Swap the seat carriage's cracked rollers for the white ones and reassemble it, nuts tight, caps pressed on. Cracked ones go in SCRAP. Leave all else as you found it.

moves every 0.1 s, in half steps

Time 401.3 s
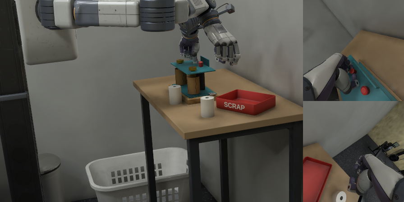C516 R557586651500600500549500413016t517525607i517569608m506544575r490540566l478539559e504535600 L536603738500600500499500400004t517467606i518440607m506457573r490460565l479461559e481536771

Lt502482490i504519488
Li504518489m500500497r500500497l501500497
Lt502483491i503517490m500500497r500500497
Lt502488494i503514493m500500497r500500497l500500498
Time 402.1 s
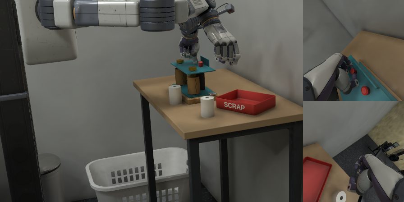C516 R557586651500600500549500413016t517525607i517569608m506544575r490540566l478539559e504535600 L536603738500600500499500400003t518467606i518441608m506456565r491460558l479460553e481536771

L502496499t502486492i503515491
L500494498t502485492i503516491m500499498r499499499l500499499
L500490498t502483490i504517489r499499499l500499499
L500488498t502481489i504519488m500499499
L502484499i504519487r500499499
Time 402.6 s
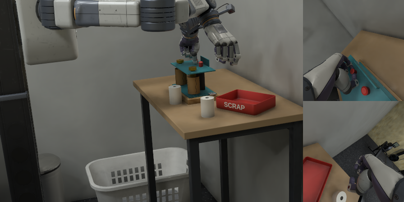C516 R557587651500600500549500413016t517525607i517569608m506544575r490540566l478539559e504535600 L536602738500600500499500400003t517467607i518441609m506455563r490458557l478459551e481535771

L500482498r500498499
L500480500
L500486500
hold
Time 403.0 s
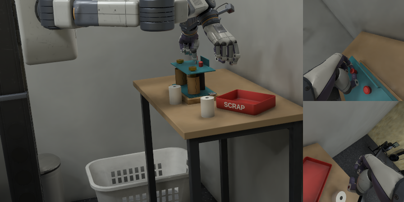C516 R557586650500600500549500413016t517525607i517569608m506544575r490540566l478539559e504534600 L536599738500600500499500400003t517466607i518441609m506455563r490457556l478459551e480534771

hold
hold
hold
hold
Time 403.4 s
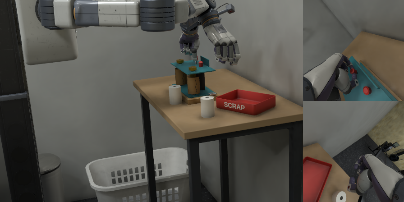C516 R557586651500600500549500413016t517525607i517569608m506544575r490540566l478539559e504535600 L536599738500600500499500400003t517466607i518441609m506455563r490457556l478459551e481534771

hold
L500492502500502500500t502486491i503516489
L497482503500506500500t502488493i503514491
L490468510500514500500t502490494i502512492
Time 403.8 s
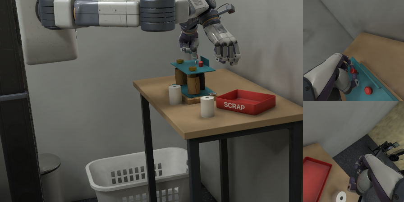C516 R557586651500600500549500413016t517525607i517569608m506544575r490540566l478539559e504535600 L536597738500600500496500400003t518467606i520441609m506455563r490457556l478459551e480533772

L481462518502522500500t501492496i501510494
L470456530502532499500i501509494e476452560
R499500504 L460458540502538499500t500493497i501509495e465432572
R496500516e507490514 L449464550500540498500t500494497i500508495e454436584
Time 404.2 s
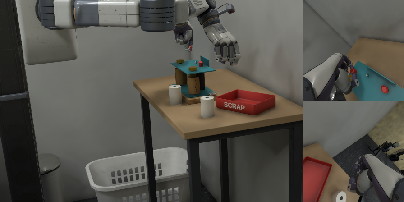C516 R557587651500600500549500413016t517525607i517569608m506544575r490540566l478539559e504535600 L530589744501600501475502403004t519467606i519441608m506455563r490457556l478459551e476525782

R492498533e513478525 L446478555502542500500e447456586
R486498560e522460548 L445496559502542500500i501507496e440478591
R481498584e527448570 L446514557502542500500t500495497e440492583
R478498604e528440591 L449534552502542500500e439502578
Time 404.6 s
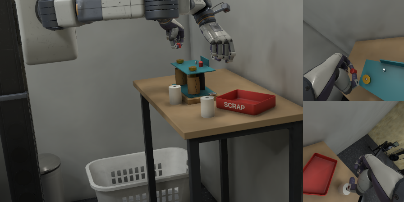C516 R554586663500600500549500413016t517525607i517569608m506544575r490540566l478539559e507528608 L519589755502600502450503414004t519467606i518441608m506455563r490457556l478459551e465519798

R476498612e525438604 L454548547502544499500t500495498e438524574
R473498615e517438613 L462560539502544499500
R473500615500500502500e509442619 L468568534502542499500
R473500615e504466614 L473574527502542499500
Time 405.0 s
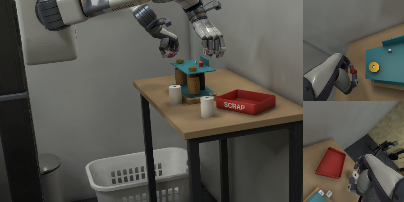C516 R549586684500600500549500413016t517525607i517569608m506544575r490540566l478539559e510517629 L512601762504600503428505431004t518467606i518441608m506455563r490457556l478459551e455524810

R476502613 L476576523504542499500
R473506615 L479580518504544501500
R476510613 L484576515502542500500
R474516611 L487572513502538499500e473528520
